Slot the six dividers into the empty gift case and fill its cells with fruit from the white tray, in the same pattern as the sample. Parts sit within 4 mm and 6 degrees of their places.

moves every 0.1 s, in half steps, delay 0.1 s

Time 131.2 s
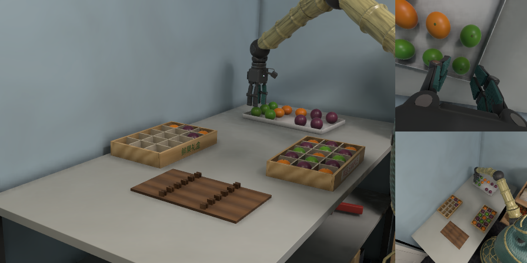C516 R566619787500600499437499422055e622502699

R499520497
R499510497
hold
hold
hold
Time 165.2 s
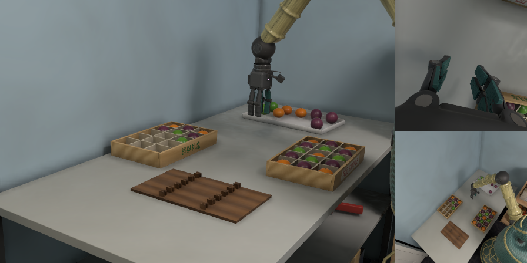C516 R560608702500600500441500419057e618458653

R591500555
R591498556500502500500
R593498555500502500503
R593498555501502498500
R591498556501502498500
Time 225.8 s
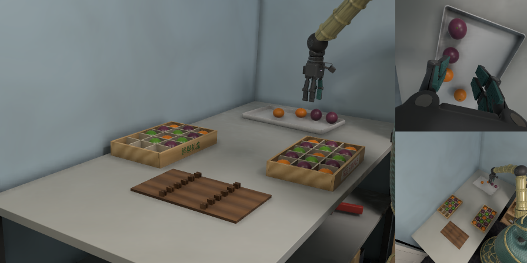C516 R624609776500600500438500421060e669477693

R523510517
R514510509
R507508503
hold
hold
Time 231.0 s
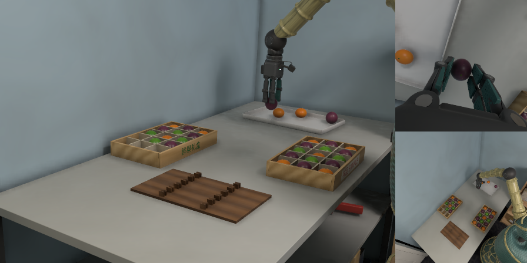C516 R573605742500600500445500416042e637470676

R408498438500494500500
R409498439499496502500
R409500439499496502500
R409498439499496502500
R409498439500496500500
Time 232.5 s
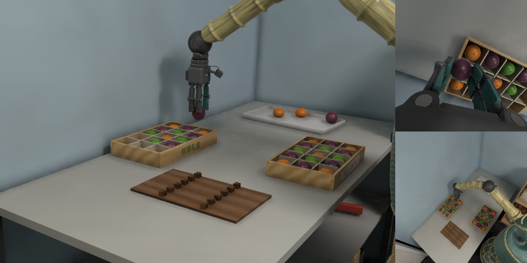C516 R499604693501600500457500410042e591486648

R409500439500496500500
R409500439500496500500
R408500441501494503500
R410500442
R418500445499496502500
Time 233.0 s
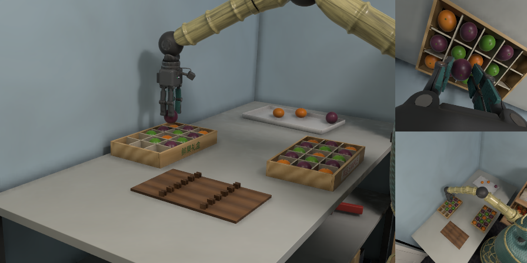C516 R474604677501600500460500408042e577500639

R425502449500496500500
R437506457
R448510464499498502500
R461512475499498502500
R471514482
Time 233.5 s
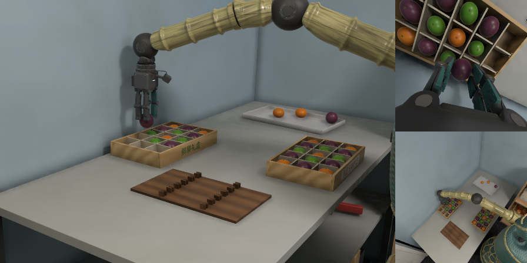C516 R456605665501600500463500407042e566517632

R484514488
R494510495
R500504500
hold
hold
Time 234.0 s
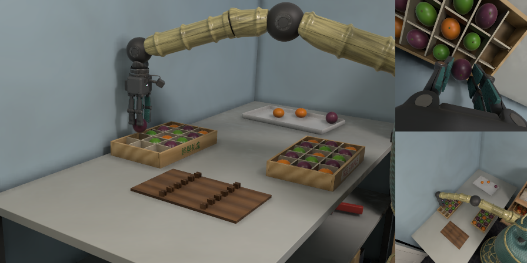C516 R451609662500600500463500407042e564524631

R500498500500498500500
hold
R500500500
hold
hold
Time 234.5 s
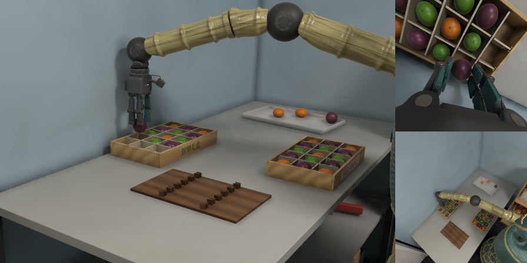C516 R451609662500600500464500407042e564524631

hold
R500500500
hold
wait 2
R501506498
R499516497
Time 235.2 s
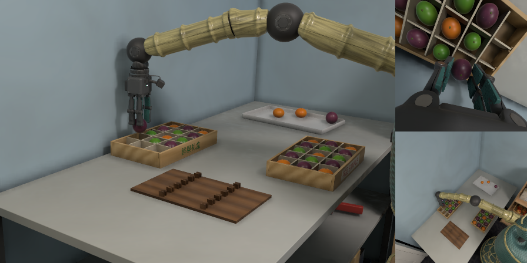C516 R451609662500600500464500407042e564524631

R499530497
R498540499
R498540499
R500534500
R501520498
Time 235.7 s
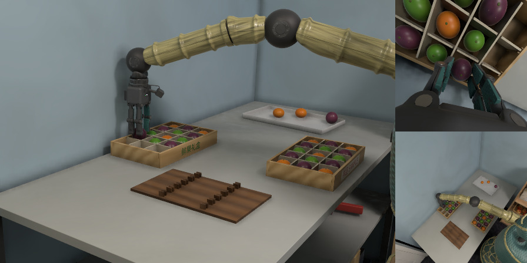C516 R450618662500600500464500407042e562529631

R501512498
hold
R500502500500500500513
hold
hold
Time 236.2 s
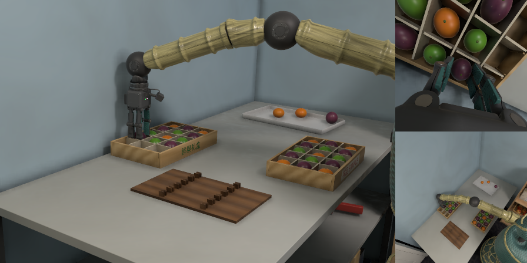C516 R451620661500600500464500407050e562530631

hold
hold
hold
R500488500
R502476501
R507456503
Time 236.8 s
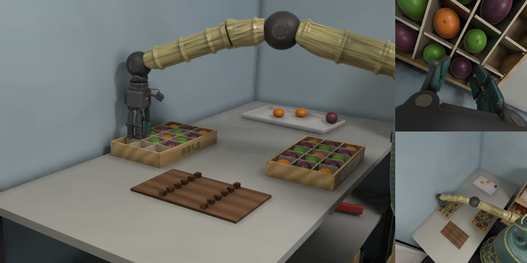C516 R451620661500600500464500407055e562530631

R516444512500502500500
R542450533
R571468556500504500500
R585484567500504500500
R591492570500506500500
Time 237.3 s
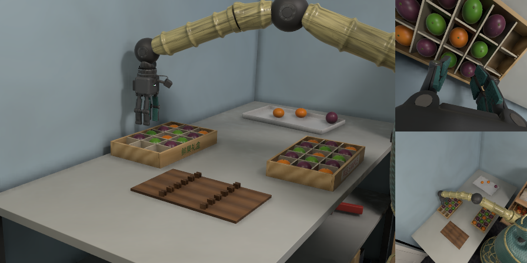C516 R459609668500600500463500407055e568514634

R589498569
R589498569501504498500
R591500570501506498500
R590498572
R589498569500504500500
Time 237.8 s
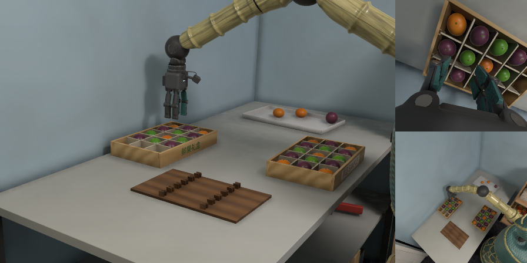C516 R483608687500600500458500409055e582496644

R589498569499506497503
R589498569499506497503
R588500571500504500500
R589500569500504500500
R591498570501504498500
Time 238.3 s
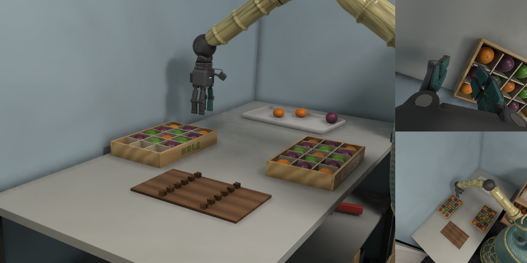C516 R505608704500600500455500411058e596487656

R589498569501504498500
R589498569501506498500
R587500568500506500500
R587500568500504500500
R589498569501504498500
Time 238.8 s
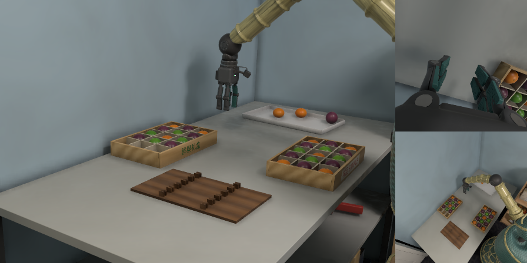C516 R531608725499600500450500413058e610481667

R589498569501504498500
R588498571501506498500
R589500569
R589500569500504500500
R587498568500506500500
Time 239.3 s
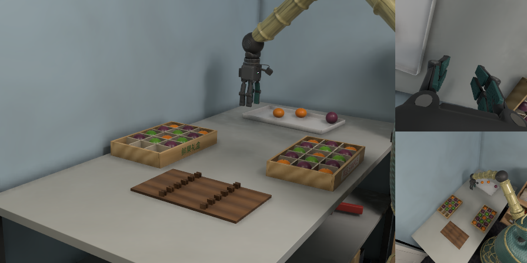C516 R555608744500600500447500415058e625479677

R588498566
R589500569501504498500
R589498569501504498500
R589498569500506500500
R589498569502506501500e561512535
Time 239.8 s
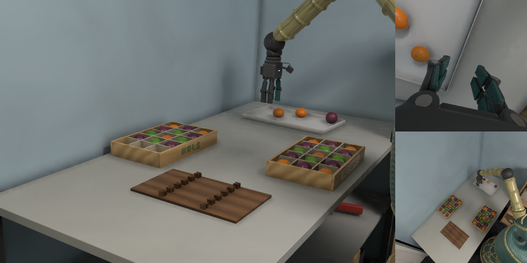C516 R579608763500600500444500417058e640480687

R587500568503504499503
R584500565501504498500
R576498558501504498500
R570500553501504498500
R562502547
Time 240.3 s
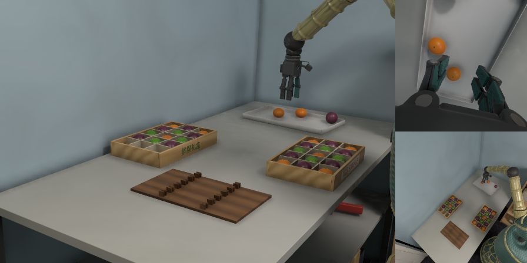C516 R602608781500600500440500420061e655484696

R552508540500502500500
R542510533500504500500
R531514524
R522516515
R513514506
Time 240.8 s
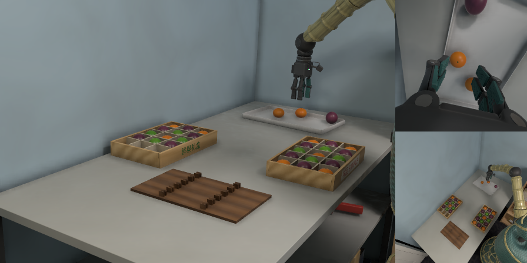C516 R615611791500600499438499422061e662489701

R504510502
hold
hold
hold
hold
hold
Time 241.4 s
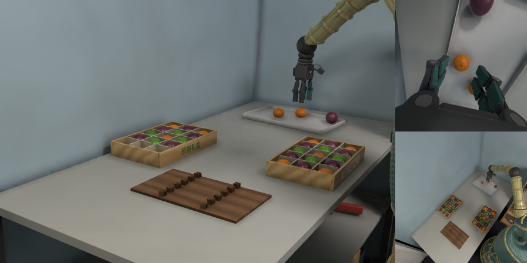C516 R617613793500600500438500422061e662491702

hold
R499496497
hold
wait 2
R501508498
R501518498
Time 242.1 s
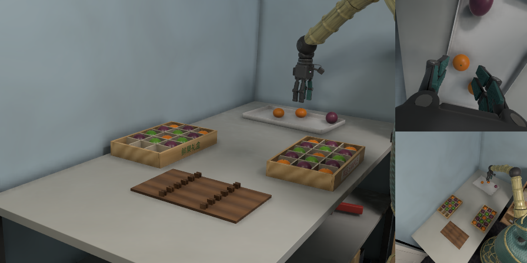C516 R617613792500600500438500422061e662491702

R499532497
R499542497
R501542498
R501534498
R499520497
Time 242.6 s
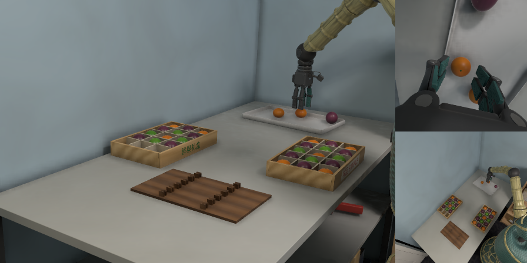C516 R617622792500600499438500422061e660495704

R499510497
hold
hold
hold
R498498499502500501482
hold
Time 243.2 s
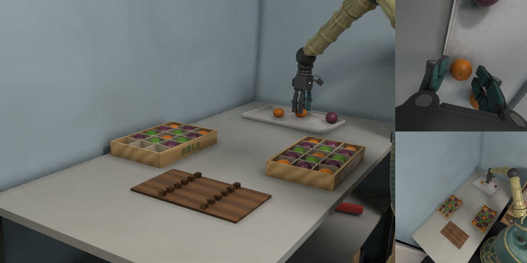C516 R617625792500600500438500422061e660497705

hold
hold
R501498498500500500497
hold
hold
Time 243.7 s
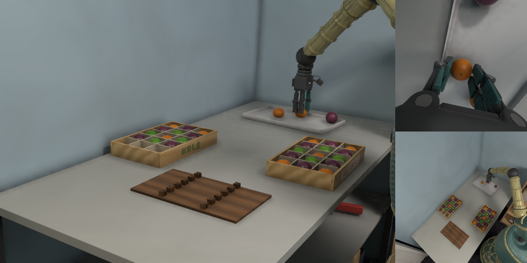C516 R617625792500600500438500422044e660497705

hold
R498488499
R498474499
R499450497
R496432494
R480420477
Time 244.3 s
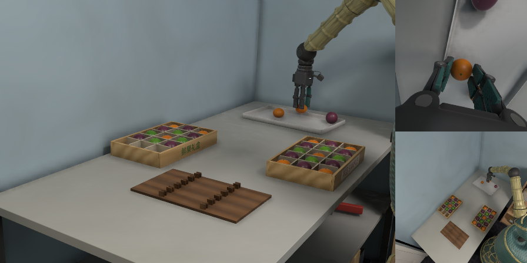C516 R617618792500600500438500422044e661494704

R462422458
R443444438
R430470423
R427490416498498499500e462466464
R425498416498498499500e462472464
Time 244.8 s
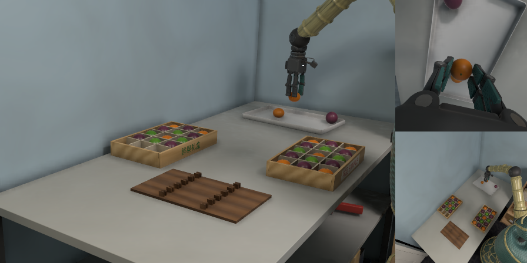C516 R605605780500600501438500422044e656481693

R426498418500498500500
R425498416500498500500
R423496415
R423498415
R424498417499498502500
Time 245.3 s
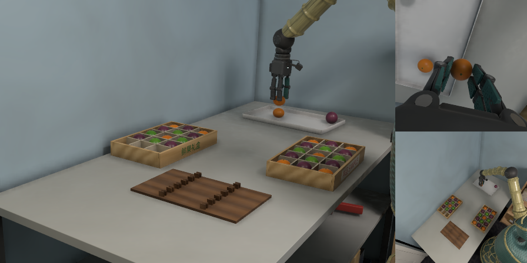C516 R583604755500600501439501421044e644473682

R427498416
R427498416498498499500
R424498417
R424500417
R427498416499498502500
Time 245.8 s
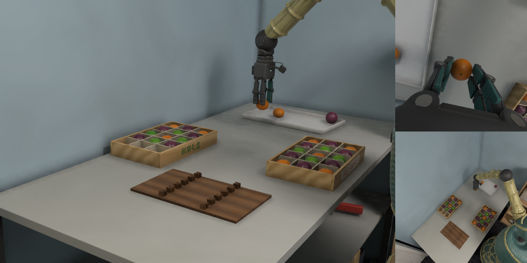C516 R563604733501600500440500420044e630470670

R427496416
R423498415
R424500417500498500500
R426500418
R426498418
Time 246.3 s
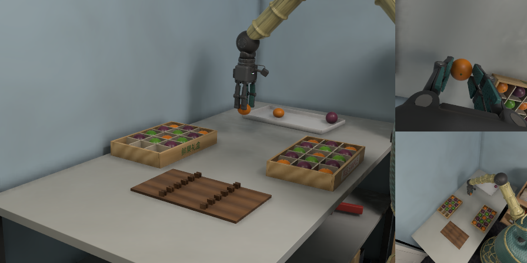C516 R543604711500600500441500419044e617468657

R426498418500498500500
R422498417
R424498417499498502500
R425500416
R427500416
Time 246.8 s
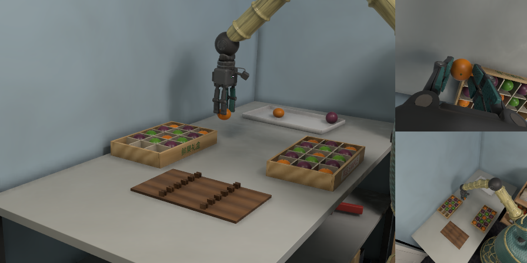C516 R523604688500600500443500418044e604470643

R426500418500498500500
R424498417
R424498417
R426498418499498502500
R424500417
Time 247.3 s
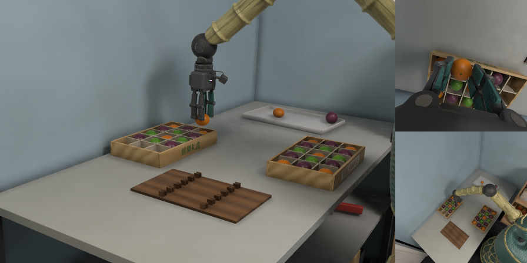C516 R502604666500600500443501418044e592475629

R425500416
R424500417500498500500
R426498418e464532465
R432502424e472532489
R438504431499498502500e474534494
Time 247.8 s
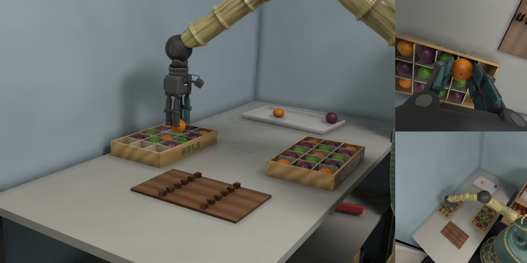C516 R482604644501600501445501417044e582483617

R447510444e478534505
R456512453e480532506
R470518466
R480520477
R489518486
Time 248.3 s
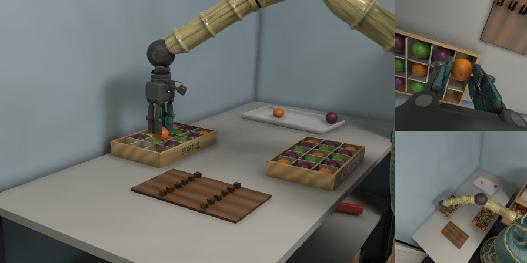C516 R471608631500600500445500416044e575492616

R496512494e497508512
hold
hold
hold
hold
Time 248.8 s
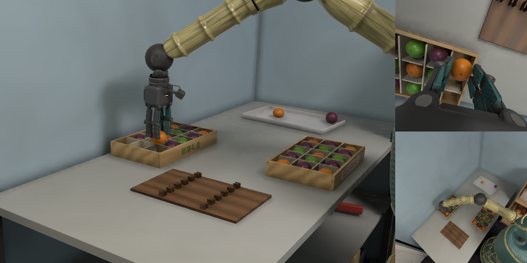C516 R470610630500600500445500416044e574494617

R499506502
R501516503
R501528503
R500534500
R500534500
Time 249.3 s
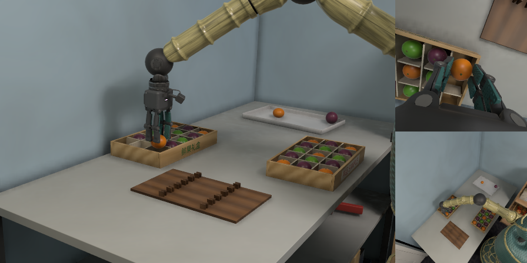C516 R470615630500600500445500416044e573496618

R500530500
R500520500
R500508500
R502502501
R502500501500500500514
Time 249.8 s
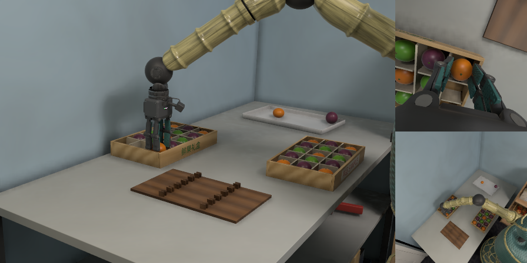C516 R469620630500600500445500416044e571500618

hold
hold
hold
hold
hold
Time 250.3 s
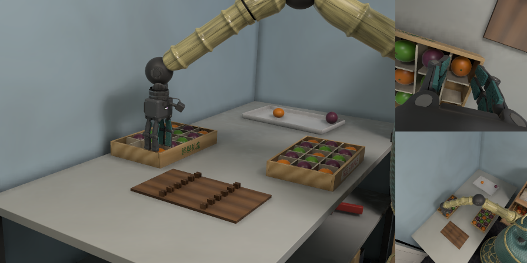C516 R469620630500600500445500416058e571500618

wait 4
R500490500
R502476501
R506456505
R516444512
R544452534500504500500
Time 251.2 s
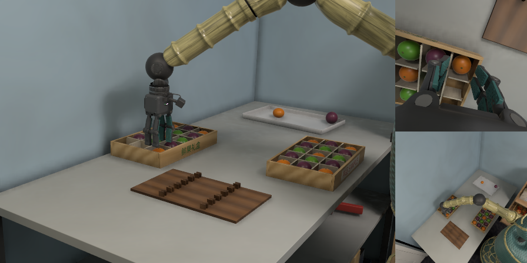C516 R470616631500600500445500416058e573497618

R569470555500506500500
R584486566500506500500
R588494571498506499500
R589498569499506497500
R589498569501506498500
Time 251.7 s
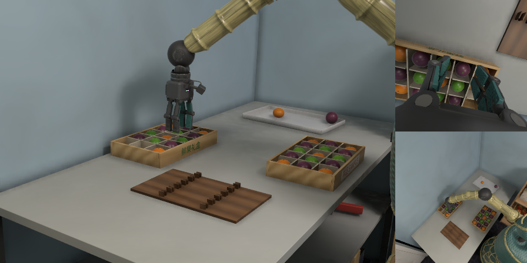C516 R488608645499600500442500419058e585482626

R589498569501506498500e552462545
R589498569500506500500
R590500572500506500500
R589500569501508498500
R587500568501508498500
